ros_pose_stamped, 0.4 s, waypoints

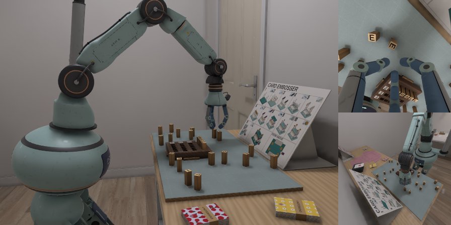R 520 112 92, -1 -2 -100, 10 -99 2, 25, tips 0 -20 146, 18 11 147, -18 10 146. Base. Camera 189 -1007 364, 11 98 -18, 99 -12 -3
pose: {position: {x: 0.5196, y: 0.1122, z: 0.0916}, orientation: {x: 0.999, y: 0.052, z: -0.004, w: 0.009}}
gripper: {position: 0.0248}
thumb: {thumb_x: 0.0000, thumb_y: -0.0201, thumb_z: 0.1464}
index: {index_x: 0.0176, index_y: 0.0106, index_z: 0.1469}
middle: {middle_x: -0.0178, middle_y: 0.0104, middle_z: 0.1464}
base: {forward: 0.0000, left: 0.0000, turn_left: 0.000}

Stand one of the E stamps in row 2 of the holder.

pose: {position: {x: 0.5454, y: 0.1347, z: 0.0840}, orientation: {x: 0.998, y: 0.065, z: -0.001, w: 0.002}}
gripper: {position: 0.0243}
index: {index_x: 0.0170, index_y: 0.0104, index_z: 0.1467}
middle: {middle_x: -0.0174, middle_y: 0.0108, middle_z: 0.1463}
base: {forward: -0.0002, left: 0.0002, turn_left: 0.000}
